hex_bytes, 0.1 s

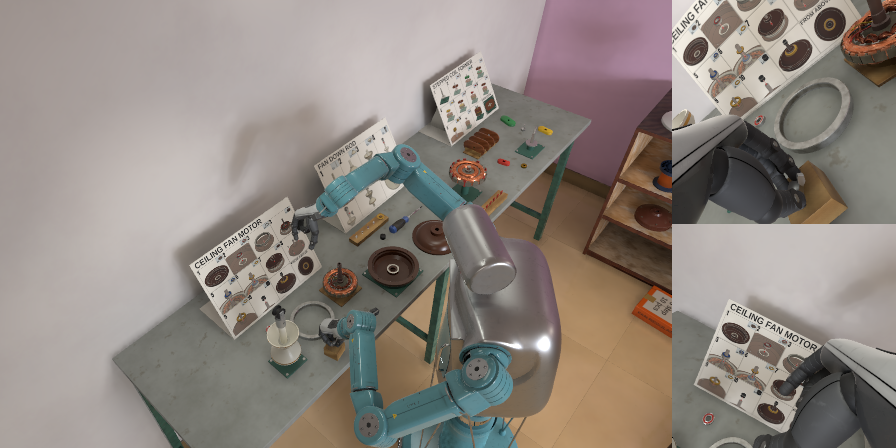R -135 1112 1064, -16 94 -30, -71 10 70, 31, tips 15 15 124, 15 79 125, 7 44 74. L -58 1427 924, 0 100 0, 87 0 -50, 7, tips 16 -35 125, 24 -58 126, 6 -56 125. Base. Camera 1488, -3 70 71, 100 4 0

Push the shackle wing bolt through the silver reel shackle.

800800800800800800AC2800800800800800800800800800800800789800800800FFF8027F28017FE8147FF7FB811801800800800
